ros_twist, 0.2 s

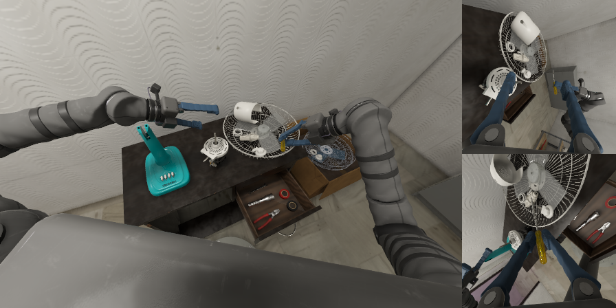R 515 -133 483, 28 57 -78, -22 -75 -62, 14. L 501 170 564, 52 -69 -50, -8 -63 78, 105. Camera 92 12 942, 57 9 -81, 16 -99 0

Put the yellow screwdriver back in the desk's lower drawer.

right_twist: {linear: {x: -0.104, y: -0.102, z: -0.106}, angular: {x: -0.63, y: -0.33, z: 0.71}}
right_gripper: {position: 0.000}
left_twist: {linear: {x: -0.070, y: 0.067, z: -0.114}, angular: {x: 0.18, y: -0.88, z: -0.24}}
left_gripper: {position: 0.105}
